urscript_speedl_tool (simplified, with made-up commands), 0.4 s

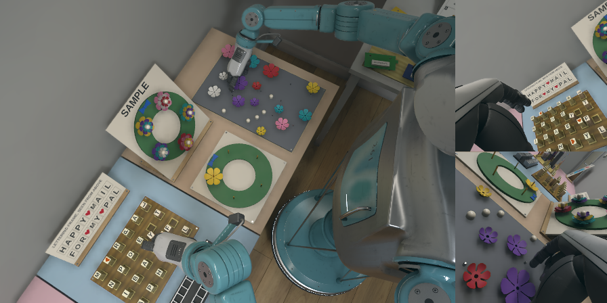R 16 1064 644, 0 100 0, -57 0 -82, 45, tips 15 6 125, 15 88 126, 6 44 74. L -116 789 68, 0 100 0, 97 0 -25, 96, tips 15 12 123, 21 -106 124, 4 -106 125. Base. Camera 1092, -2 94 34, 100 2 0

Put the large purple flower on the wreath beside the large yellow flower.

right: speedl(in_tool([-0.001, -0.001, 0.018, 0.00, 0.00, 0.00]), a=5)
right: rq_move(146)
right: set_thumb([0.000, 0.007, 0.000])
right: set_index([0.000, -0.009, 0.000])
right: set_middle([0.000, 0.000, 0.000])
left: speedl(in_tool([0.000, 0.000, 0.000, 0.00, 0.00, 0.00]), a=5)
left: rq_move(0)
left: set_thumb([0.000, 0.000, 0.000])
left: set_index([0.000, 0.000, 0.000])
left: set_middle([0.000, 0.000, 0.000])
set_base([0.000, 0.000, 0.000])
